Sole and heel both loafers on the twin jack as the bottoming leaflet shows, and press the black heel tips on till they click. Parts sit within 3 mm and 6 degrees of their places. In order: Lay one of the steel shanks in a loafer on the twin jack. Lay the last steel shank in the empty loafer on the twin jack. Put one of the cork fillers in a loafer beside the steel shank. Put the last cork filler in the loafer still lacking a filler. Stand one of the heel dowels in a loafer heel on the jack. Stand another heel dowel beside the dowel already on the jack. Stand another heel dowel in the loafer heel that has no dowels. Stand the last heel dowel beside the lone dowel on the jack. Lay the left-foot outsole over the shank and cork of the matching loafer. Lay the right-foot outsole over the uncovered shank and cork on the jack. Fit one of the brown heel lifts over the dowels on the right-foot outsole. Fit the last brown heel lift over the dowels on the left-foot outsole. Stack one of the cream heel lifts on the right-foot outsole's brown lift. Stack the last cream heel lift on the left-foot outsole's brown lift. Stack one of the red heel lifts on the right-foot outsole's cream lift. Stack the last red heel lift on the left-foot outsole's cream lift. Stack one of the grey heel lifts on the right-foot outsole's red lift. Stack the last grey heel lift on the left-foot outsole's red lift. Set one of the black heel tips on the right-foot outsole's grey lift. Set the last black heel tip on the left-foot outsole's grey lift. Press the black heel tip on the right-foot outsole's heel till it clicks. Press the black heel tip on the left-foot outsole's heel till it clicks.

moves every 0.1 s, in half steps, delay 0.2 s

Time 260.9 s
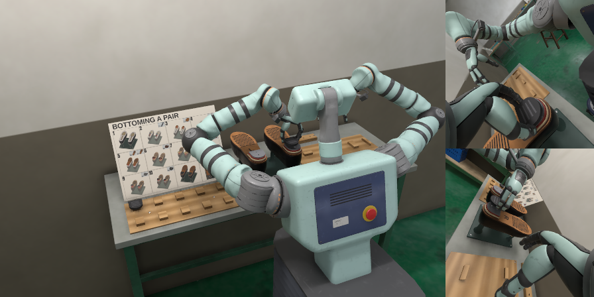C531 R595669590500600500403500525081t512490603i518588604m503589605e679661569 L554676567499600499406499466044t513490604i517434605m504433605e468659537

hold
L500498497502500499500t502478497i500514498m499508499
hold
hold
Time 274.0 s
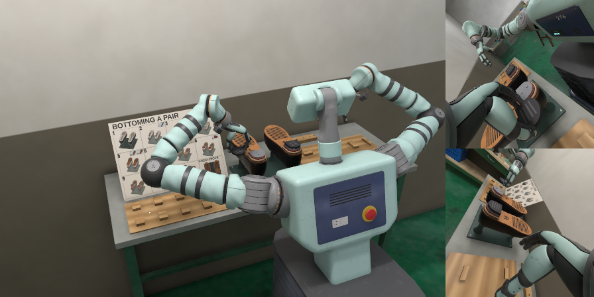C531 R595669590500600500403500525081t512490603i518588604m503589605e679661569 L509675553499600500406499465044t513492604i517435605m503435605e443661501

L537508504
L516510500
L506504498
hold
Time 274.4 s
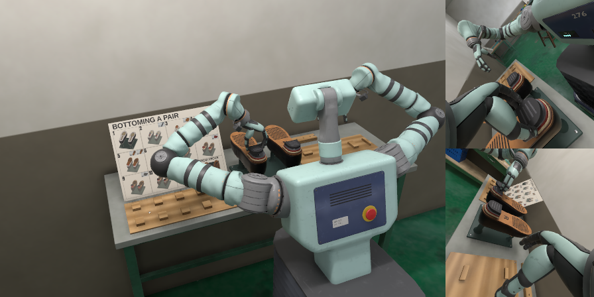C531 R595669590500600500403500525081t512490603i518588604m503589605e679661569 L521677555499600500406499465044t513492604i517435605m503435605e445662509

hold
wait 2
L499498498
L496498498
hold
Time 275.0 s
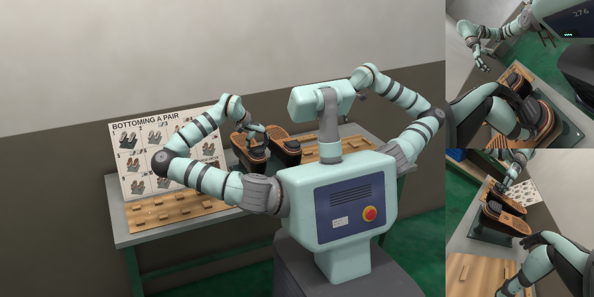C531 R595669590500600500403500525081t512490603i518588604m503589605e679661569 L521677555500600500406500465044t513492604i517435605m503435605e446663509

hold
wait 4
L504502499500502500500
L507508499500504500500
L504508499500504500500
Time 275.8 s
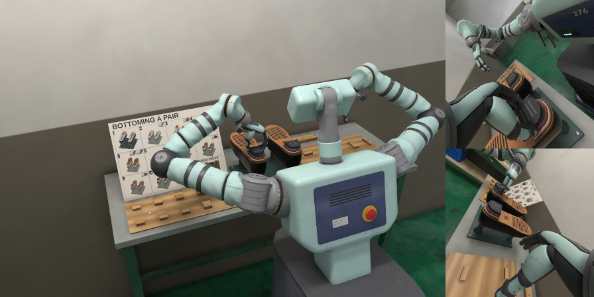C531 R595669590500600500403500525081t512490603i518588604m503589605e679661569 L521677555500600500406500466044t513492604i517435605m503435605e446663509

L502506499
hold
L500500497
hold
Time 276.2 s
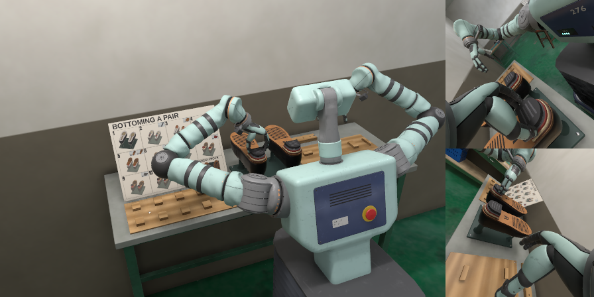C531 R595669590500600500403500525081t512490603i518588604m503589605e679661569 L521679555500600500405500468044t513492604i517436605m503435605e446664509

hold
Lt500483498i500510498m501506498
Lt500494500i500503500m500502500
Lt500501500i500499500m500499500
Lt500501500i500499500
Lt500501500i500498500m500498500
Lt500502500i500498500m500497500
Lt500505500i500492500m500492500
hold
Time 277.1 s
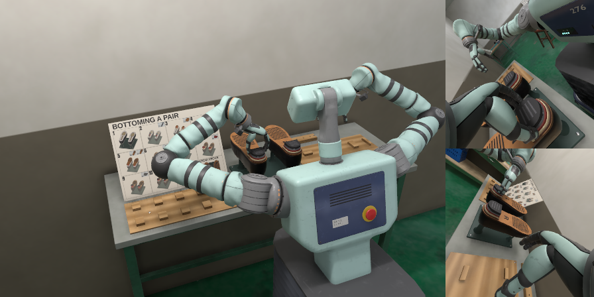C531 R595669590500600500403500525081t512490603i518588604m503589605e679661569 L521680555500600500405500468050t513495604i517433605m503433605e446664509

Lt500501500
Lt500498500
L500496497t500497500
L500486497
L500476497
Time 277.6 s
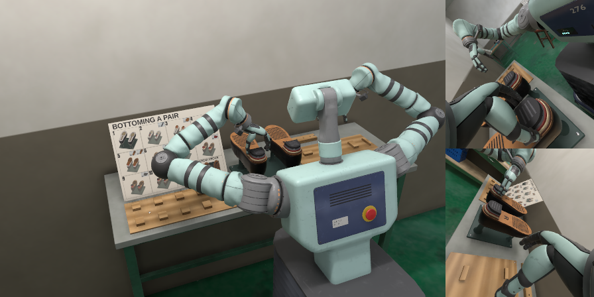C531 R595669590500600500403500525081t512490603i518588604m503589605e679661569 L521680555500600500405500468059t513497604i517426605m503426605e446664509

L500476500
L500482500
L500490497
hold
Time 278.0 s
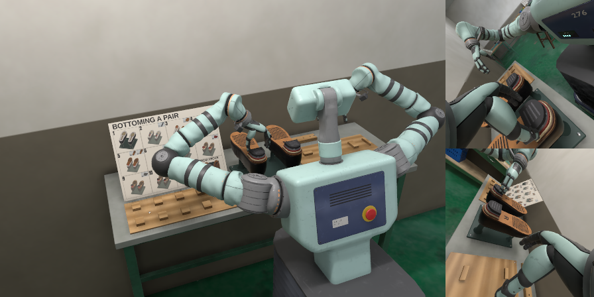C531 R595669590500600500403500525081t512490603i518588604m503589605e679661569 L521676555500600500405500468057t513496604i517426605m503426605e446662510

hold
L521492504t500497500i500502500m500503500
L542488510t500495500i500504500m500505500
L555490514t500495500i500504500
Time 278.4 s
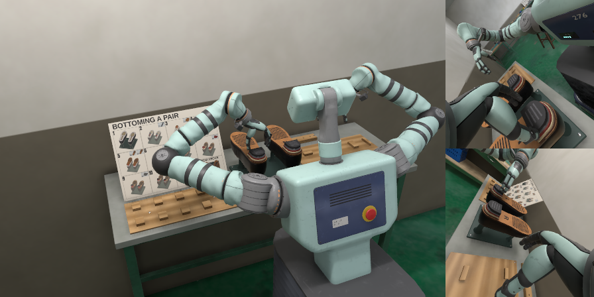C531 R595669590500600500403500525081t512490603i518588604m503589605e679661569 L522675555500600500405500467057t513496604i517426605m503426605e447661512

L561496515502498499500t500495500i500505500m500505500
L563498514t500495500i500505500m500505500
L563498514i500505500m500505500
L563496514t500496500i500505500m500505500
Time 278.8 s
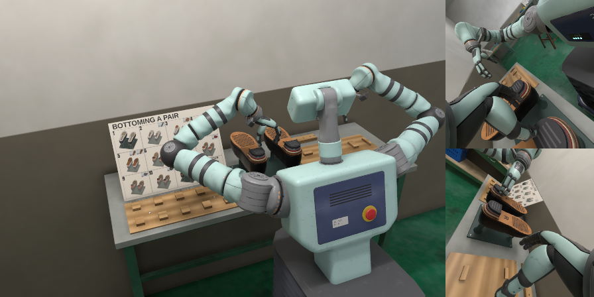C531 R595669590500600500403500525081t512490603i518588604m503589605e679661569 L534674559500600500406500467046t513490604i517431605m503432605e455660524

L563496514502498499500t500496500i500505500m500505500
L561498515t500496500i500505500m500505500
L554500513t500496500i500505500m500505500
L536506507t499496500i500505500m500505500
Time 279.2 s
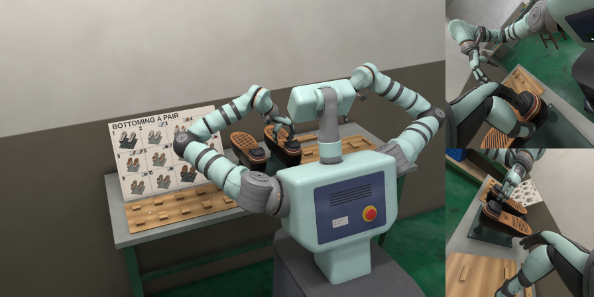C531 R595669590500600500403500525081t512490603i518588604m503589605e679661569 L548674563500600500406500466036t513486605i517437605m503438605e465658534

L517512502t499496500i500506500m500505500
L504512499t500496500i500506500m500505500
L499512498t500495500i500506500m500505500
L497510497t500495500i500506500m500505500
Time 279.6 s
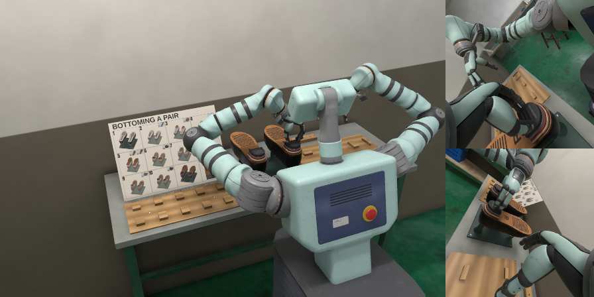C531 R595669590500600500403500525081t512490603i518588604m503589605e679661569 L555676565500600500406500466025t512481605i517443606m503444605e468659537

L499512496t500495500i500506500m500505500
L499516498t500494500i501507500m500505500
L499518498t500493500i501508499m500505500
L496522498t500492499i500508499m500505500
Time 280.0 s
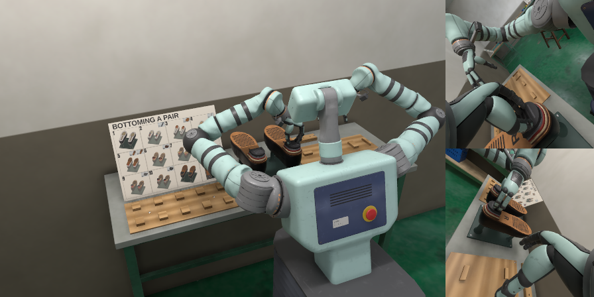C531 R595669590500600500403500525081t512490603i518588604m503589605e679661569 L556678565500600501406501466017t512479605i517449606m503450605e468660537

L496528498t500490499i500509499m500506500
Lt500490499
Lt500489499
L497528500498500501500t500489499
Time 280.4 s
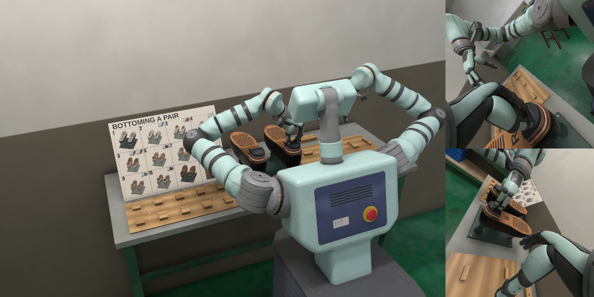C531 R595669590500600500403500525081t512490603i518588604m503589605e679661569 L556677565501600501406501466013t513479606i518451607m503456606e468660537

Lt501490499
L503526503t501490499
L504514502t501489499
L501500502t501486496i499505498m500502498
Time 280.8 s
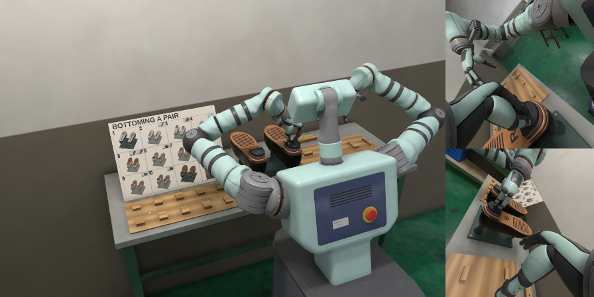C531 R595669590500600500403500525081t512490603i518588604m503589605e678661569 L555678564499600500406499466004t512474606i518458605m503458605e468659537

L496486498t503472489i498513494m501507496
L489474493t504467484i498517491m501509495
L468476482t506466479i497522487m501510494
L447488476t504477487i497515492m501506496
